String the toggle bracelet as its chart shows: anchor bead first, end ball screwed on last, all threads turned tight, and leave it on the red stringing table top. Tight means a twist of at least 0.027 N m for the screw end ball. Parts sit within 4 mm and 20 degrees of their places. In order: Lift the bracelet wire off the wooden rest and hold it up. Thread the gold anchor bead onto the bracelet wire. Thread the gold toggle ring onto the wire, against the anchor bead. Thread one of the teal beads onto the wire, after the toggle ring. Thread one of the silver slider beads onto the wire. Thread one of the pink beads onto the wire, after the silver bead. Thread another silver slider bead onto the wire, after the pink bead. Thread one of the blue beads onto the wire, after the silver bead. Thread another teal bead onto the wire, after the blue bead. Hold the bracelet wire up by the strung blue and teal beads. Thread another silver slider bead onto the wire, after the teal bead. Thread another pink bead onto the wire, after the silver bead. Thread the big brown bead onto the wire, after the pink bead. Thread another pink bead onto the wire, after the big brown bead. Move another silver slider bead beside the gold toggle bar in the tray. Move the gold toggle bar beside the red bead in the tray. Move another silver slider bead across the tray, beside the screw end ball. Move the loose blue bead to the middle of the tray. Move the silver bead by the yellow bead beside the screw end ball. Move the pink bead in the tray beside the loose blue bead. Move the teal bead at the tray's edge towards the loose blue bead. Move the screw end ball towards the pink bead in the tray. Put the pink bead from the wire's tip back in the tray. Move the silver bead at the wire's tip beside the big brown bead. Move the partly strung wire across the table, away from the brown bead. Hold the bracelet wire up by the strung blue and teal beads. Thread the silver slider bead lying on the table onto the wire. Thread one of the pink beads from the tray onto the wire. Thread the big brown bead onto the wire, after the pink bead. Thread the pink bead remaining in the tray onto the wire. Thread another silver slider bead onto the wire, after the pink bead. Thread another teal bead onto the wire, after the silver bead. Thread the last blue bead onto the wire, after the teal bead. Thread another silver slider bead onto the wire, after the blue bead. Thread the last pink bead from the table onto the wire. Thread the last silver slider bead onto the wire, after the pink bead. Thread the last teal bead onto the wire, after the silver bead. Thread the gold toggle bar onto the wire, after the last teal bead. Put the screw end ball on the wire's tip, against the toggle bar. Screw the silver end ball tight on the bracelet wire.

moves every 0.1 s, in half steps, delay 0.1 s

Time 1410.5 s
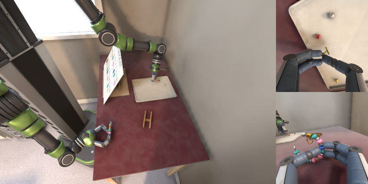C550 R466674318598502520520508402005t500489629i512511630m488512630e382598313 L533675430502600507473507404000t500508629i512492630m488495629e457588428

hold
hold
hold
hold
hold
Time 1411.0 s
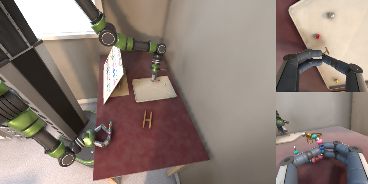C550 R466674318598502520520508402005t500489629i512511630m488512630e382598313 L533675430502600507473507404000t500508629i512492630m488495629e457588428

hold
hold
hold
hold
hold
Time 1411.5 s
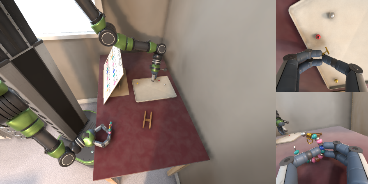C550 R466674318598502520520508402005t500489629i512511630m488512630e382598313 L533675430502600507473507404000t500508629i512492630m488495629e457588428

hold
hold
hold
hold
hold
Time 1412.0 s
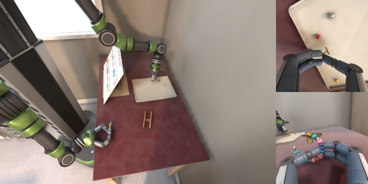C550 R466674318598502520520508402005t500489629i512511630m488512630e382598313 L533675430502600507473507404000t500508629i512492630m488495629e457588428

hold
hold
hold
L499490496503506497500
L500480490509516495500
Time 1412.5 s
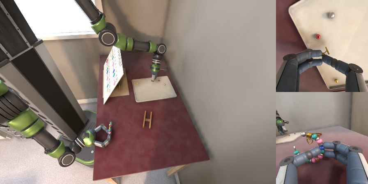C550 R466674318598502520520508402005t500489629i512511630m488512630e382598313 L533675430502600507473507404000t500508629i512492630m488495629e457588428

L503466472515528493500
L504454453518536491500
Rt500505497i500495498m500495498 L506450431521542488500
L508448417520544487500
L506452403519546485500
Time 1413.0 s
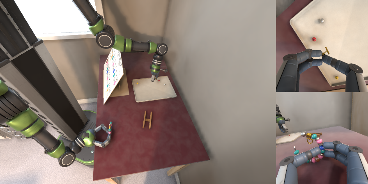C550 R466674318598502520520508402005t500489629i512511631m488512630e382598313 L534670424508599514458517411000t500508629i512492630m488495629e454590424

L506456395519546485500
L501460389516548485500
L500464388516548485500
L496468386513548484500
L492474388513548484500
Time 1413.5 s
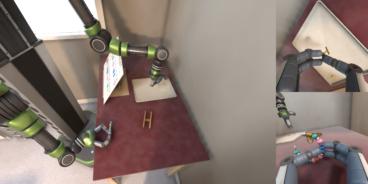C550 R466674318598502520520508402005t500489629i512510631m488512631e382598313 L536661405524595521435532431000t500508629i512492630m488495629e449592416

L489478391510550484500
L486480393510550484500
L481484397509550485500
L478486402509550485500
L475490408507550487500
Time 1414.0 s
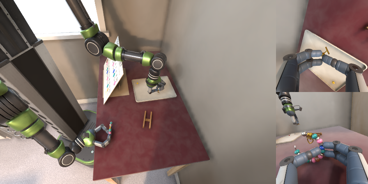C550 R466674318598502520520508402005t500489629i512510631m488512631e382598313 L535657384540590518421544457000t500508629i512492630m488495629e445593410

L471492413507550487500
L469494417507550487500
L466496422507550487500
L464496426506550488500
L462498430506552488500
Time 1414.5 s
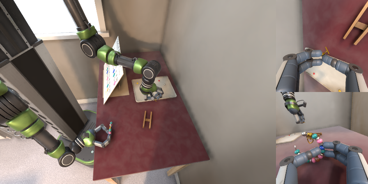C550 R466674318598502520520508402005t500489629i512510631m488512631e382598313 L530656367552585508416553487000t500508629i512492630m488495629e440594407

L459500436506552488500
L460502440506552488500
L456502445506550488500
L456504451507550489500
Rt500503499i500495497m500495496 L455504454507552489500
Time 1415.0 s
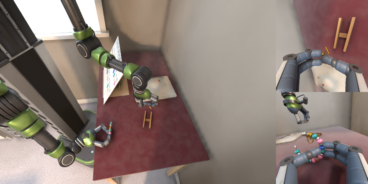C550 R466674318598502520520508402005t500489629i512510631m488512631e382598313 L523656354559581492421559517000t500508629i512492630m488495629e435595406

L455504457505552491500
L453506461505552491500
L453506464505552491500
L452506469507552489500
L452506472505552491500
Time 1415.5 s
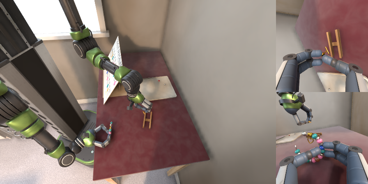C550 R466674318598502520520508402005t500489629i512510631m488512630e383598313 L516657346559578477434562542000t500508629i512492630m488495629e429596408

L452504475505550491500
L450504476505550491500
L453504479507550489500
L451506480507552489500
L453506483507552489500
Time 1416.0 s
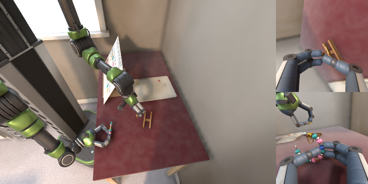C550 R466674318598502520520508402005t500489629i512510631m488512630e383598313 L506658339552575460458564565000t500508629i512492630m488495629e424597412

L450506486507552489500
L453506489507552489500t500498499i500504497
L453504489507552489500
L454504491508550491500
L454504493508550491500
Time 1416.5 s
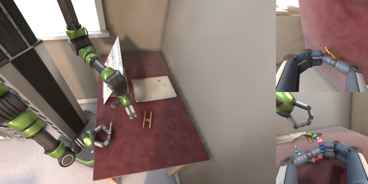C550 R466674318598502520520508402005t500489629i512510631m488512630e383598313 L497659336541574447488562577000t500508629i512492630m488495629e419598417

L455504495508550488500i500502499
L456504497508550488500t500499500i500501501m500499501
L456504497508552488500
L458502498508550488500
L459502500510550487500
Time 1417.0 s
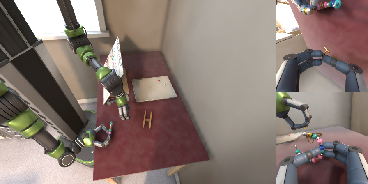C550 R466674318598502520520508402005t500489629i512510631m488512630e383598313 L488660335527575440518557580000t500509629i512493630m488494630e416598421

L462502500508548488500
L472502500507536489500
hold
hold
hold
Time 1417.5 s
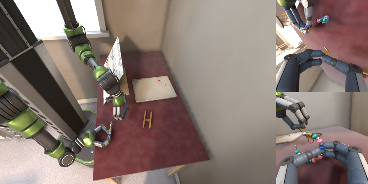C550 R466674318598502520520508402005t500489629i512510631m488512630e383598313 L482661334516577438543551574000t500509629i512493630m488494630e413598424

hold
hold
Lt500498499m500501500
L497500503
L488500502503512497500
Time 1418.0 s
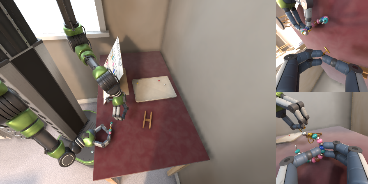C550 R466674318598502520520508402005t500489629i512510631m488512630e383598313 L481661334515577438545551574000t500509629i512493630m488494630e413598424

L478500502505526493500
L470500501508540488500
L466500502510546487500
L466500502510548484500
L467500503512548483500
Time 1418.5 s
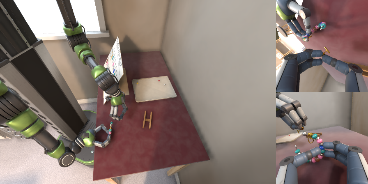C550 R466674318598502520520508402005t500489629i512510631m488512630e383598313 L478661334509579439558546567000t500509629i512493630m488495630e412598426

L468502502511548481500
L470502504511548481500
L471500503512548480500
Ri500494496 L471500503512548480500
L473500504512546480500
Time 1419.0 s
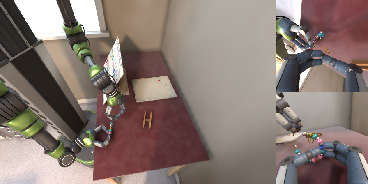C550 R466674318598502520520508402005t500489629i512510631m488512630e383598313 L472661335499583444582533547000t500509629i512493630m488495630e410597429

L474502503514546479500t500497498i500501500
L477500503512546477500
L478500502512544477500
L481500502513544474500
L481500502513544474500
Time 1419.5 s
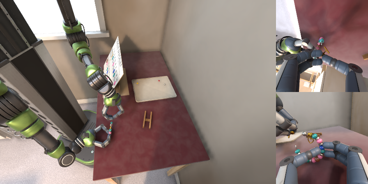C550 R466674318598502520520508402005t500489629i512510631m488512630e383598313 L467662335495588452596517522000t500508629i512492631m488495630e409597432

L484502503514544473500
L486502501514542473500
L487502500513542472500
L489502499513540472500
L492502499513538472500
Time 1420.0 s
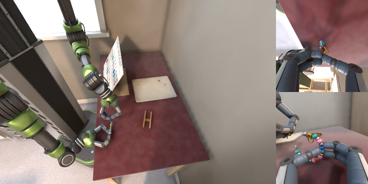C550 R466674318598502520520508402005t500489629i512510631m488512630e383598313 L464662336499592462600499495000t500508629i512492631m488495630e409597434

L493504498513534472500
L493510495509526480500
L495518491
L497522490
L497520490500502497500
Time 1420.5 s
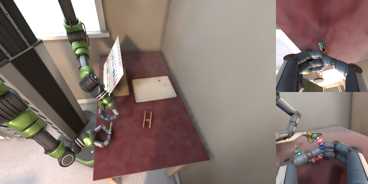C550 R466674318598502520520508402005t500489629i512510631m488512630e383598313 L463664335506595468595485474000t500508629i512492631m488495630e410596435

L499514493
hold
hold
hold
hold
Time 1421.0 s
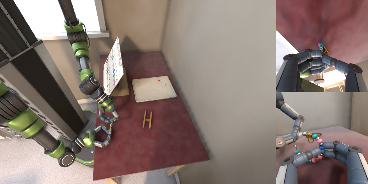C550 R466674318598502520520508402005t500489629i512510631m488512630e383598313 L463667333507595468595484473000t500508629i512492631m488495630e411597433

hold
hold
hold
hold
hold
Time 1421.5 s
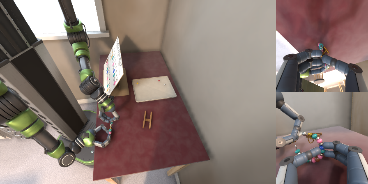C550 R466674318598502520520508402005t500489629i512510631m488512630e383598313 L463667333507595468595484473000t500508629i512492631m488495630e411597433

hold
hold
hold
hold
hold
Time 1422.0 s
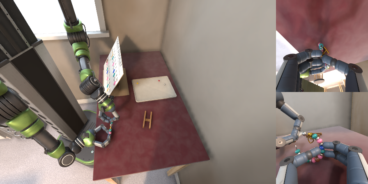C550 R466674318598502520520508402005t500489629i512510631m488512630e383598313 L463667333507595468595484473000t500508629i512492631m488495630e411597433

hold
hold
hold
hold
hold
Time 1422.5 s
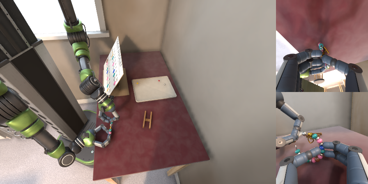C550 R466674318598502520520508402005t500489629i512510631m488512630e383598313 L463667333507595468595484473000t500508629i512492631m488495630e411597433

hold
hold
hold
hold
hold
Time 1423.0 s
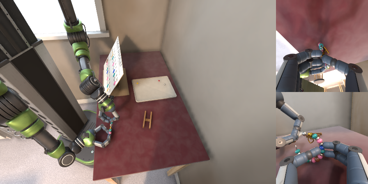C550 R466674318598502520520508402005t500489629i512510631m488512630e383598313 L463667333507595468595484473000t500508629i512492631m488495630e411597433

hold
hold
hold
hold
hold
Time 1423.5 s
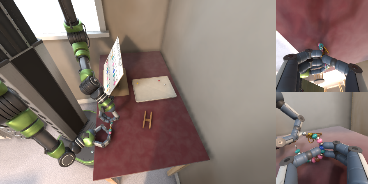C550 R466674318598502520520508402005t500489629i512510631m488512630e383598313 L463667333507595468595484473000t500508629i512492631m488495630e411597433

hold
hold
hold
hold
hold
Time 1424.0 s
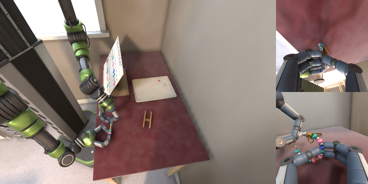C550 R466674318598502520520508402005t500489629i512510631m488512630e383598313 L463667333507595468595484473000t500508629i512492631m488495630e411597433

hold
hold
hold
hold
hold
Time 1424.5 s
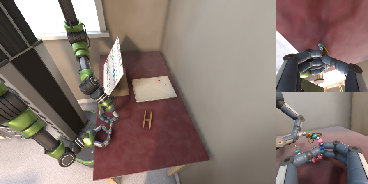C550 R466674318598502520520508402005t500489629i512510631m488512630e383598313 L463667333507595468595484473000t500508629i512492631m488495630e411597433

hold
hold
hold
hold
hold
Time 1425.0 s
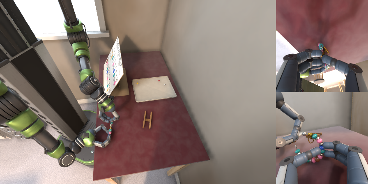C550 R466674318598502520520508402005t500489629i512510631m488512630e383598313 L463667333507595468595484473000t500508629i512492631m488495630e411597433

hold
hold
hold
hold
hold
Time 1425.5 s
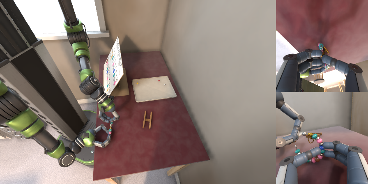C550 R466674318598502520520508402005t500489629i512510631m488512630e383598313 L463667333507595468595484473000t500508629i512492631m488495630e411597433

hold
hold
hold
Rt500502500i500495496m500496498
hold
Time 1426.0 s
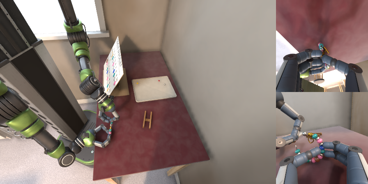C550 R466674318598502520520508402005t500489629i512510631m488512630e383598313 L463667333507595468595484473000t500508629i512492631m488495630e411597433

hold
hold
hold
hold
hold
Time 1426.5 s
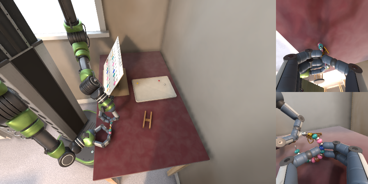C550 R466674318598502520520508402006t500488630i512510630m488511630e383598313 L463667333507595468595484473000t500508629i512492631m488495630e411597433

hold
hold
hold
Rt500504498i500496497m500497498
hold
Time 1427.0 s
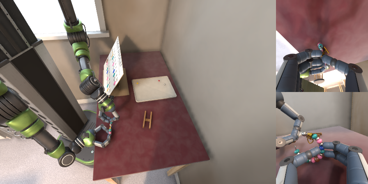C550 R466674318598502520520508402006t500488630i512510630m488511630e383598313 L463667333507595468595484473000t500508629i512492631m488495630e411597433

hold
hold
hold
hold
hold
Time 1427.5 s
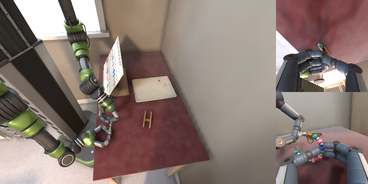C550 R466674318598502520520508402006t500488630i512510630m488512630e383598313 L463667333507595468595484473000t500508629i512492631m488495630e411597433

hold
hold
hold
hold
hold
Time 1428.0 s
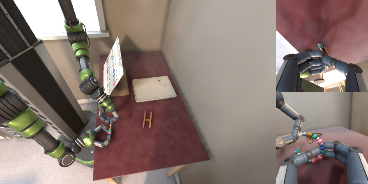C550 R466674318598502520520508402006t500488630i512510630m488512630e383598313 L463667333507595468595484473000t500508629i512492631m488495630e411597433

hold
hold
hold
hold
hold
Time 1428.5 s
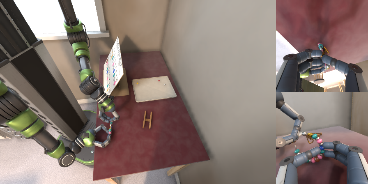C550 R466674318598502520520508402006t500488630i512510630m488512630e383598313 L463667333507595468595484473000t500508629i512492631m488495630e411597433

hold
Rt500504498i500497498
hold
hold
hold
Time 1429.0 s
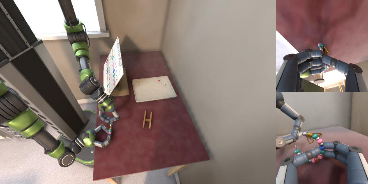C550 R466674318598502520520508402005t500489629i512510630m488512630e383598313 L463667333507595468595484473000t500508629i512492631m488495630e411597433

hold
hold
hold
hold
hold
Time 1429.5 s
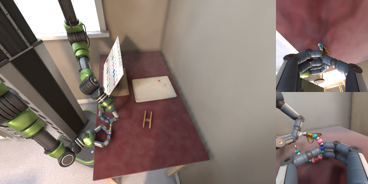C550 R466674318598502520520508402005t500489629i512511630m488512630e383598313 L463667333507595468595484473000t500508629i512492631m488495630e411597433

hold
hold
hold
hold
hold
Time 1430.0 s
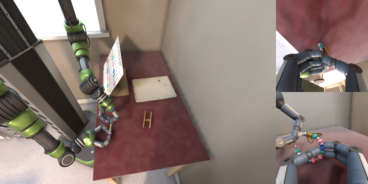C550 R466674318598502520520508402005t500489629i512511630m488512630e383598313 L463667333507595468595484473000t500508629i512492631m488495630e411597433

hold
hold
hold
hold
hold
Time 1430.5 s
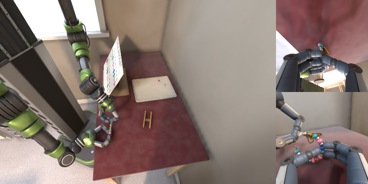C550 R466674318598502520520508402005t500489629i512511630m488512630e383598313 L463667333507595468595484473000t500508629i512492631m488495630e411597433

hold
hold
hold
hold
L498502501501504494500
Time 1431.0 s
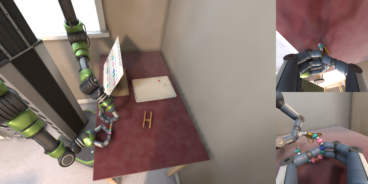C550 R466674318598502520520508402005t500489629i512511630m488512630e383598313 L463667333507595468595484473000t500508629i512492631m488495630e411597433

L500506503501506489500
L501508504502508483500
L503508503502508483500
hold
hold
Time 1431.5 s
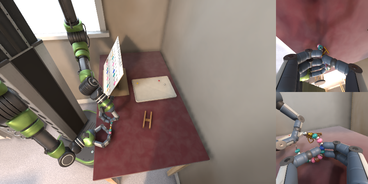C550 R466674318598502520520508402005t500489629i512511630m488512630e383598313 L464668334512594469593478470000t500508629i512492631m488495630e411597434

hold
L498500501
hold
hold
hold
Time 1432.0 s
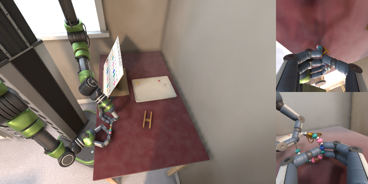C550 R466674318598502520520508402005t500489629i512511630m488512630e383598313 L464668334514594469592476468000t500508629i512492631m488495630e411597434

hold
hold
hold
hold
hold
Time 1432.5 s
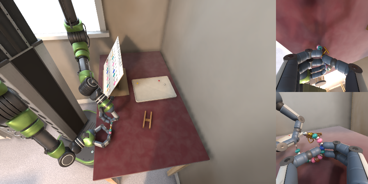C550 R466674318598502520520508402005t500489629i512511630m488512630e383598313 L464668334514594469592476468000t500508629i512492631m488495630e411597434

hold
hold
hold
hold
hold
